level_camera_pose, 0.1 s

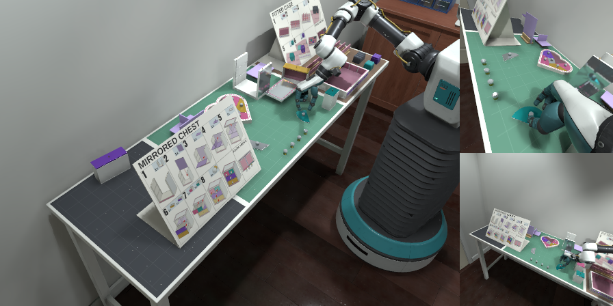R 334 948 1243, 0 95 -32, -100 0 0, 14, tips 15 27 124, 15 67 126, 6 44 74, -10 40 66, -21 39 60. Base. Camera 997, 2 70 71, 100 -3 0
R583737561500595468400500500014t500500500i500500500m500500500r500500500l500500500 B500500500

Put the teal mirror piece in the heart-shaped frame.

R584738561500594467400500500012t500502500i500497500
